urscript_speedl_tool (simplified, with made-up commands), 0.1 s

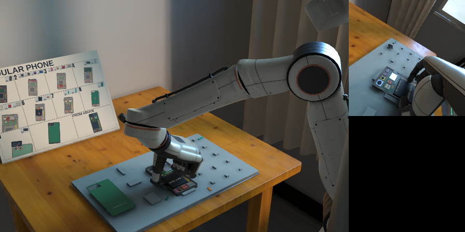R -5 739 1046, -9 99 11, 79 1 61, 28, tips 23 33 156, 24 100 157, 9 64 89, -15 61 80, -31 59 73. Camera 1511, 0 45 89, 100 0 0

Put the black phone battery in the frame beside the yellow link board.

speedl(in_tool([0.005, 0.003, -0.016, -0.01, -0.01, 0.03]), a=5)
rq_move(200)
set_thumb([0.000, 0.000, 0.000])
set_index([0.000, 0.000, 0.000])
set_middle([0.000, 0.000, 0.000])
set_ring([0.000, 0.000, 0.000])
set_little([0.000, 0.000, 0.000])
